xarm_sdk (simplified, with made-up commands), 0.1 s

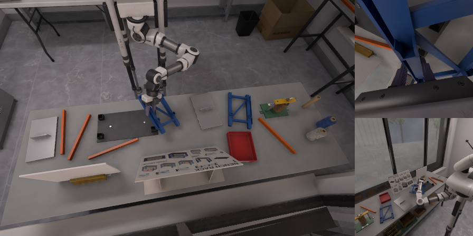R 755 -10 126, 46 -22 -86, -43 79 -44, 32. Base. Camera 1215 17 981, -42 13 -90, 19 98 5
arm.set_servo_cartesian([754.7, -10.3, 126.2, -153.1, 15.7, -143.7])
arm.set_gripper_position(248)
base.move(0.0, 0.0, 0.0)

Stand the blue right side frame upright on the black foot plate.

arm.set_servo_cartesian([759.4, -38.1, 156.7, -150.4, 7.4, -139.1])
arm.set_gripper_position(0)
